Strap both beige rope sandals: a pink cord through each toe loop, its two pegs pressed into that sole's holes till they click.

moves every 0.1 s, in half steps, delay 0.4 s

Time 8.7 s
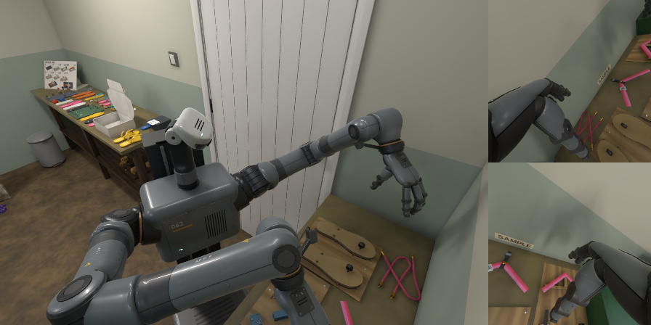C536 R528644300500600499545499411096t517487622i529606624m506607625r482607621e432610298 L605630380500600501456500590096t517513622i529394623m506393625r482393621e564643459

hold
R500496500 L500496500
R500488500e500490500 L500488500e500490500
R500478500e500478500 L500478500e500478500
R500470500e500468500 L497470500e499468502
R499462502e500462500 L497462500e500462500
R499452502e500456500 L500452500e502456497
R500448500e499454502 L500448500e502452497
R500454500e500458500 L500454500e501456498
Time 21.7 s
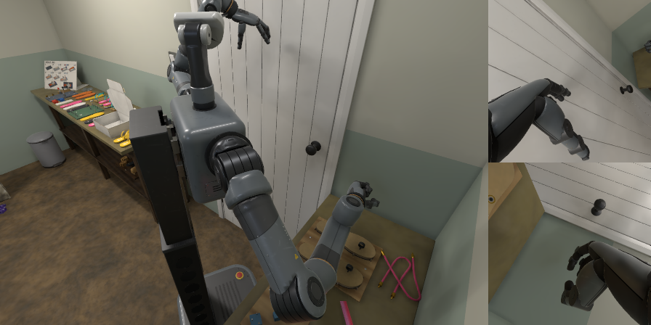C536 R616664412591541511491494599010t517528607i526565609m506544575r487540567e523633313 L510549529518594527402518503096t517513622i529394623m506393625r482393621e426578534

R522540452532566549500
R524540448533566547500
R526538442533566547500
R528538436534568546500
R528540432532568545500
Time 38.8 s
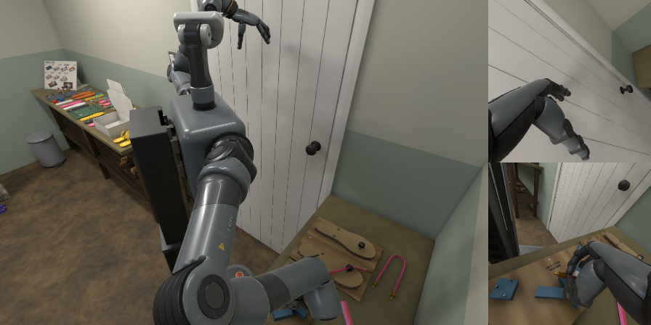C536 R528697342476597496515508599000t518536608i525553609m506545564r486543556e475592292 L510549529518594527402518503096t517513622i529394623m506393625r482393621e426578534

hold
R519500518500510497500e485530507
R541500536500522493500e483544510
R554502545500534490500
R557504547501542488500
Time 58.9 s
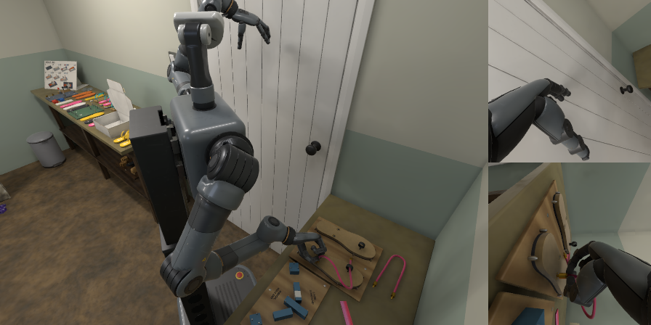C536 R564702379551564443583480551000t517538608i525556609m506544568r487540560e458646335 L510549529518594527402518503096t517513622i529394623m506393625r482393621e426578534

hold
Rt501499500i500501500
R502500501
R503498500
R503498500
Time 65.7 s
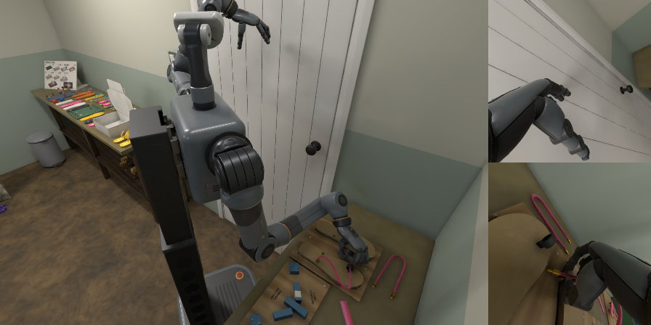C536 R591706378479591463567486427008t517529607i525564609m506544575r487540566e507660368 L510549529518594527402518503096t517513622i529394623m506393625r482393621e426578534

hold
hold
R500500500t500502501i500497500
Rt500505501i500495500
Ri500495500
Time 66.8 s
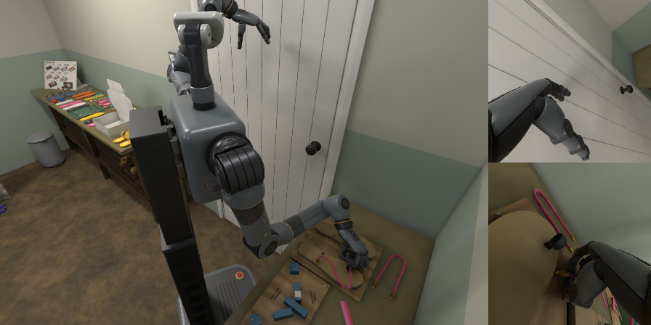C536 R592710378477590464563486424002t517533609i525558609m506544575r487540566e509660369 L510549529518594527402518503096t517513622i529394623m506393625r482393621e426578534

Rt501507498i500497497m500500497r500500497
Rt501508497i500495496
Rt501506498i500497498m500500497
Rm500500497r500500497
Rt501506498i500497499m500500497r500500498
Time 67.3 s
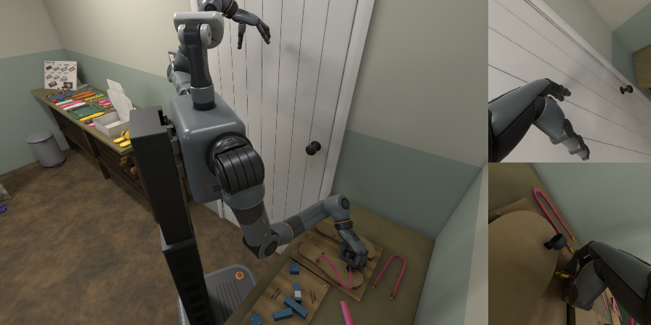C536 R592710378477590464563486424000t517532607i524552609m506544574r487540566e509660369 L510549529518594527402518503096t517513622i529394623m506393625r482393621e426578534

Rt501504499i500499500m500500499
Rt500501500i500505501m500500503r500500502
Rt500497500i501510501m500500505r500500504
R501500498i501511501m500500505r500500505
Rt500496500r500500502
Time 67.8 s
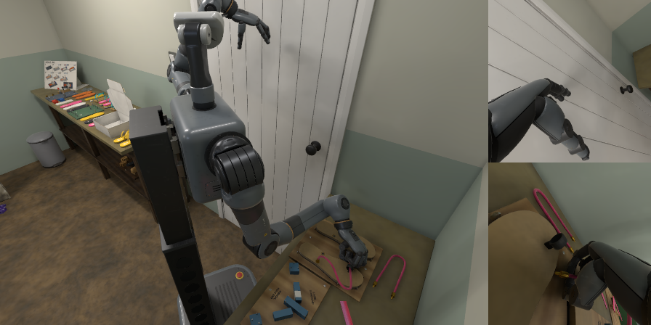C536 R592710378477590464564486424000t517533607i524551608m506544569r487541562e509660369 L510549529518594527402518503096t517513622i529394623m506393625r482393621e426578534

Rt500498500i500503500r500500502
hold
hold
hold
hold
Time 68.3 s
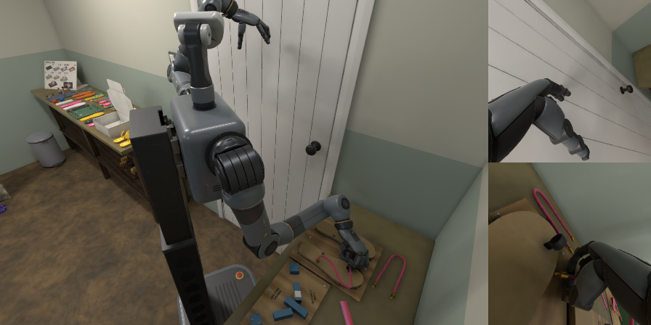C536 R593710378477590464563486424007t517530607i525563609m506544575r487540566e509660369 L510549529518594527402518503096t517513622i529394623m506393625r482393621e426578534

R500504500
R500506500
Rr500500499
hold
hold
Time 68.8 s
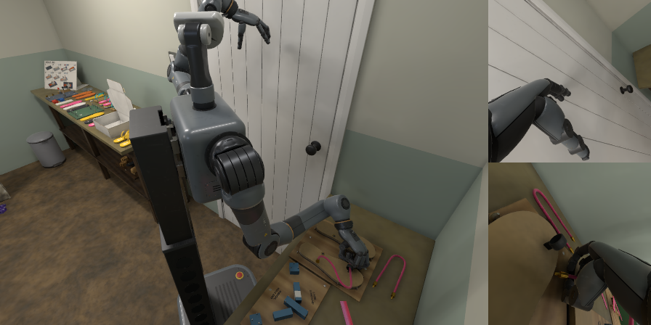C536 R593710378477590464563486424007t517530607i525563609m506544575r487540567e509660369 L510549529518594527402518503096t517513622i529394623m506393625r482393621e426578534

Rt500504500i500497500
Rt500505500i499495500
hold
Rt500498500i499495500
Ri499495500
Ri499495500
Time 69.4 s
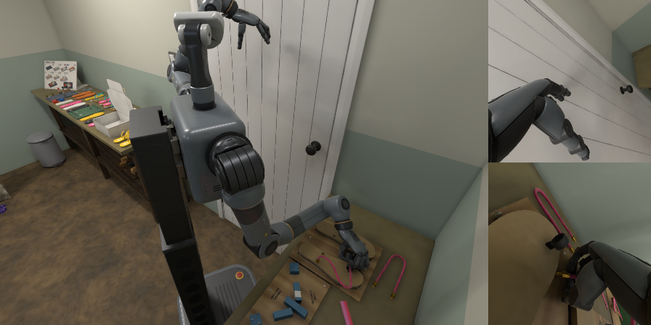C536 R593711378477590464564486424004t517532607i525560609m506544575r487540567e509660369 L510549529518594527402518503096t517513622i529394623m506393625r482393621e426578534

Ri499495500
Rt500502500i500499499
Rt501506499i500498498m500500498r500500499
Rt501508498i500496497m500500497r500500497
Rt501507498
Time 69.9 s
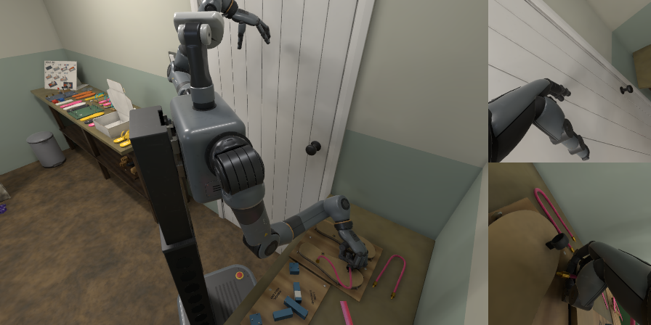C536 R593711378477590464563486424002t517530607i525554609m506544575r487540566e509660369 L510549529518594527402518503096t517513622i529394623m506393625r482393621e426578534

Ri500496498m500500497r500500497
Rt501507498m500500497r500500497
Ri500496499m500500497
Rm500500497r500500497
Rm500500497r500500497
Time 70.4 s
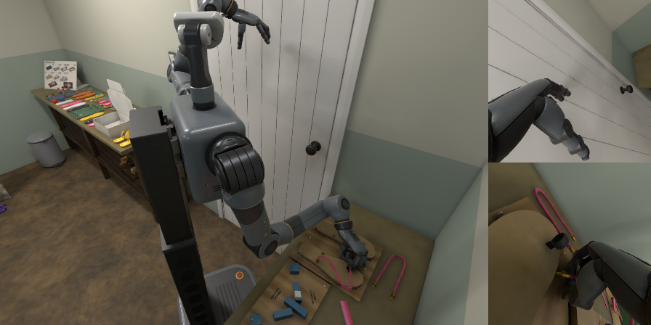C536 R592711378477590464564486424000t517533607i524551607m506544572r487540564e509660369 L510549529518594527402518503096t517513622i529394623m506393625r482393621e426578534

Rt501508497i500496498m500500497
R501498498503498500500m500500497r500501497
R504486505511490495500m500500497
R506472512517480490500i500495498
R503468517520472489500m500501498r500501499e475504448
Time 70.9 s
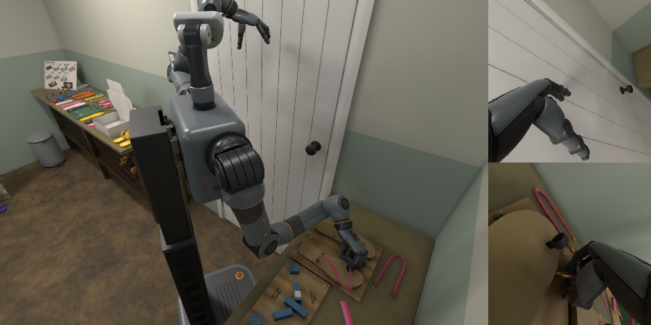C536 R592711378477590464563486424000t517533608i524550608m506544568r487541559e509660369 L510549529518594527402518503096t517513622i529394623m506393625r482393621e426578534

R498472520521468491500t501505498i500497499e482500421
R490480522526460491500m500501500r500501500e473496420
R483488525529454493500t501505498e452494432
R479492527529450496500t501506498i500496498e442492447
R476494527528450498500i500495498
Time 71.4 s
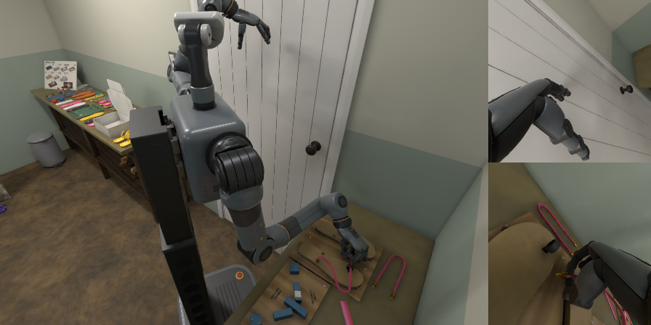C536 R593705381488596473575491434000t517534608i524550608m506544564r487542557e504661358 L510549529518594527402518503096t517513622i529394623m506393625r482393621e426578534

R470494528529450501500t501507497
R467494530528452502500m500500499
R459496530527456504500
R449496530523460506500i500495497
R445496530515464506500t501505499i499495497
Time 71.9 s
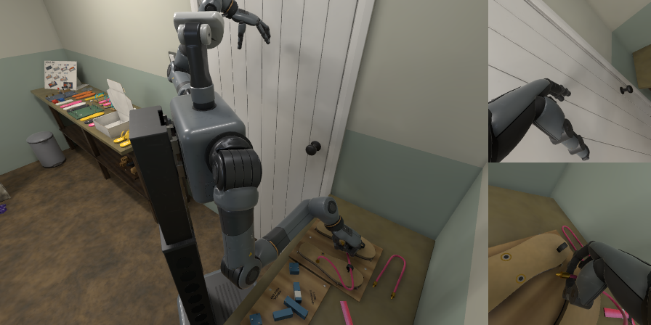C536 R588703390499600497596500473000t517535608i524550608m506545564r486543557e491658342 L510549529518594527402518503096t517513622i529394623m506393625r482393621e426578534

R446496525508468506500
R457496516496474502500r500500499
R478498504490484498500t501505498
R493500500i499494496
Ri499496497
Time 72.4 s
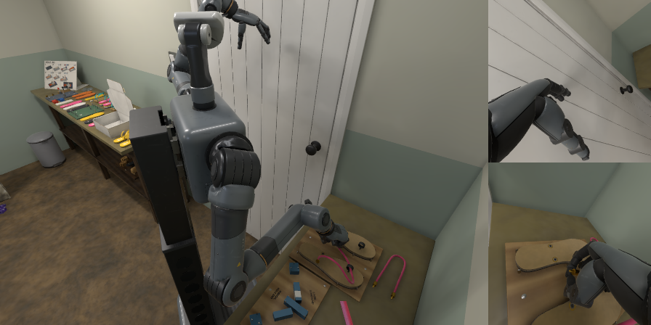C536 R574701399492599514599506513000t517538606i524549608m506545563r486543557e484652330 L510549529518594527402518503096t517513622i529394623m506393625r482393621e426578534

R500500500500500500500
Rt502505498
hold
R516502491500504493500t502504499i500498498m500500501r500500501
R550504474496514478500t501498500i501504500m500499505r500499504
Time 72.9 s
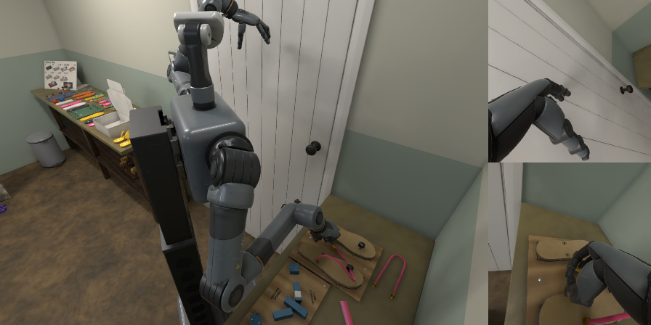C536 R570701400492599509597506523000t516539607i524548608m506545563r486542556e483651328 L510549529518594527402518503096t517513622i529394623m506393625r482393621e426578534

R570512463495520472500t500492501i501512501m500498508r500499505
R566524465497516476500t500489502i501515501m500498509r500497507
R549526476499508484500t500491501m500500507r500498507
R524516487r500499505
R505504496t500499500i500501500m500501502r500501503
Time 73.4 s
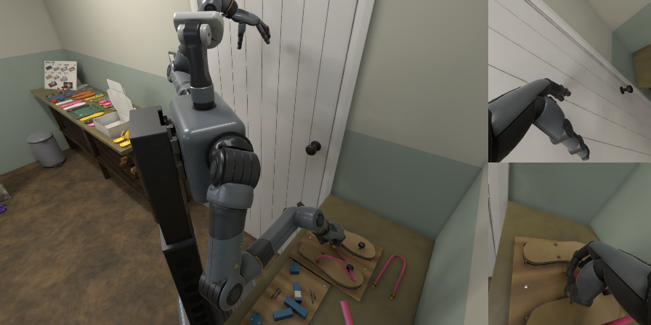C536 R579702395505600507599494514000t517537607i524553608m506544567r487542559e483652331 L510549529518594527402518503096t517513622i529394623m506393625r482393621e426578534

hold
hold
R496516502500510500500
R493530503500516500500
R493522503498510499500
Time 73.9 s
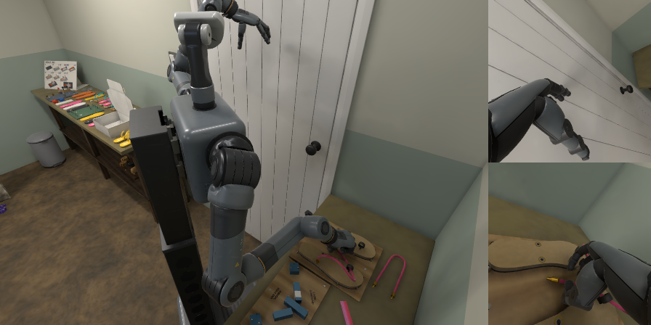C536 R586706392512599507599487511009t517529608i526564609m506544575r487540566e483653333 L510549529518594527402518503096t517513622i529394623m506393625r482393621e426578534

hold
hold
hold
hold
hold
